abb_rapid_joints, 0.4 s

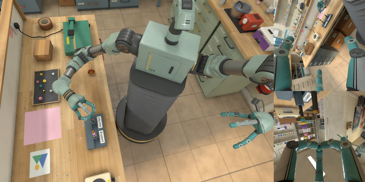R joints -4 49 9 108 -76 76 35, 417 -265 168, 36 92 -13, -73 37 58, 10, tips 0 -12 133, 11 6 133, -12 7 133. L joints 148 12 111 117 7 132 29, 329 351 382, 38 -79 -49, -89 -18 -41, 142, tips 0 82 147, 71 -41 147, -71 -41 147. Torso joints 436. Base. Camera 655 -37 1037, -47 -5 -88, -30 95 11
T_ROB_R: MoveAbsJ [-3.7,49.4,9.5,108.1,-75.6,75.6,34.9], vmax, fine, tool0;
T_ROB_R: g_MoveTo 10.0;
T_ROB_R: Set_thumb [0.0,-12.5,132.6];
T_ROB_R: Set_index [10.7,6.1,132.6];
T_ROB_R: Set_middle [-12.3,7.0,132.9];
T_ROB_L: MoveAbsJ [147.7,11.9,110.7,117.2,7.5,132.4,28.6], vmax, fine, tool0;
T_ROB_L: g_MoveTo 142.1;
T_ROB_L: Set_thumb [0.0,82.0,146.6];
T_ROB_L: Set_index [71.1,-41.0,146.5];
T_ROB_L: Set_middle [-71.1,-41.0,146.5];
Set_torso [436.3];
Set_base [0.0,0.0,0.0];

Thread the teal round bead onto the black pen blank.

T_ROB_R: MoveAbsJ [-3.9,48.5,9.3,107.1,-76.3,76.4,33.4], vmax, fine, tool0;
T_ROB_R: g_MoveTo 0.0;
T_ROB_R: Set_thumb [0.0,-10.0,131.2];
T_ROB_R: Set_index [7.0,3.9,130.3];
T_ROB_R: Set_middle [-8.4,4.5,130.2];
T_ROB_L: MoveAbsJ [147.6,11.9,110.7,117.2,7.5,132.4,28.5], vmax, fine, tool0;
Set_base [0.1,0.1,0.0];
